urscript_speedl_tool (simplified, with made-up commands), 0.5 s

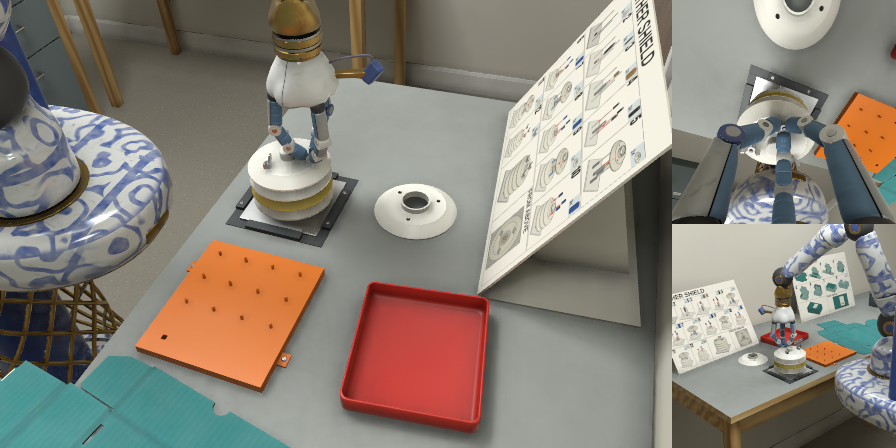R -65 509 683, 0 100 -1, -51 0 -86, 8, tips 0 -13 147, 10 5 146, -11 6 147. Base. Camera 614, -4 69 72, 100 6 0

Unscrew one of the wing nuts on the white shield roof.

speedl(in_tool([-0.003, -0.002, 0.000, 0.00, 0.00, -2.24]), a=5)
rq_move(254)
set_thumb([0.000, 0.005, -0.003])
set_index([-0.007, -0.003, -0.003])
set_middle([0.007, -0.003, -0.004])
set_base([0.000, 0.000, 0.000])
